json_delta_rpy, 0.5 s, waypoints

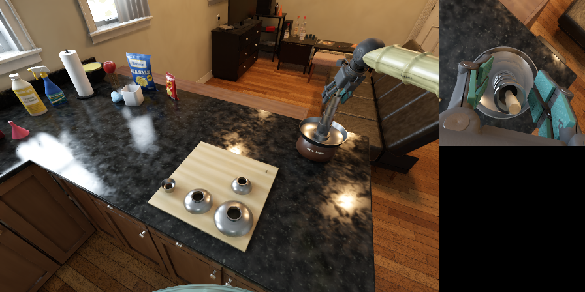R 1050 -191 293, 38 12 -92, 30 -95 0, 64. Base. Head 18 42. Camera 130 25 741, 70 23 -67, 31 -95 0

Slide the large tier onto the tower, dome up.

{"arm": {"position": {"x": -163.4, "y": 24.8, "z": -15.2}, "rotation": {"roll": 5.3, "pitch": -6.3, "yaw": 10.9}, "grip": 0.95}}
